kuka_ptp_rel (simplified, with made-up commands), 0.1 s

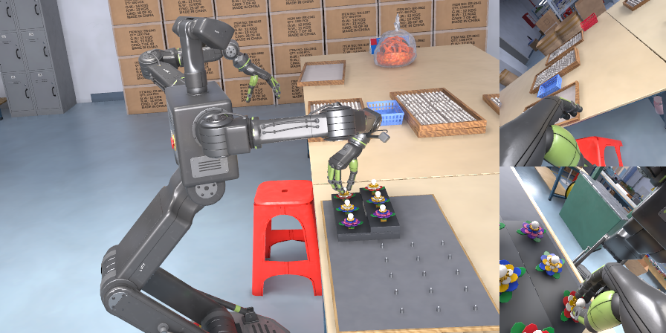R joints 92 14 -108 70 -58 103 41, 433 -95 73, -1 -1 -100, -97 -23 1, 11, tips 14 34 124, 21 60 125, 4 61 125, -13 56 122, -28 58 109. L joints 60 121 -48 124 104 -57 11, 315 457 253, 0 0 -100, -100 0 0, 96, tips 15 12 123, 21 -106 124, 4 -106 125, -13 -107 122, -28 -104 102. Torso joints 345. Base. Camera -154 -1725 815, 17 92 -35, 97 -21 -9

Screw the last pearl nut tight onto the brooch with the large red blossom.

R: PTP_REL {A1 0.09, A2 0.25, A3 0.04, A4 0.42, A5 -0.07, A6 -0.33, A7 0.27}
R: GRIP(24.3)
R: SET_thumb({thumb_x 0.0, thumb_y -2.2, thumb_z 0.1})
R: SET_index({index_x 0.1, index_y 1.4, index_z 0.1})
R: SET_middle({middle_x 0.0, middle_y 1.4, middle_z -0.1})
R: SET_ring({ring_x 0.0, ring_y 2.7, ring_z 0.0})
R: SET_little({little_x -0.3, little_y 3.8, little_z 0.0})
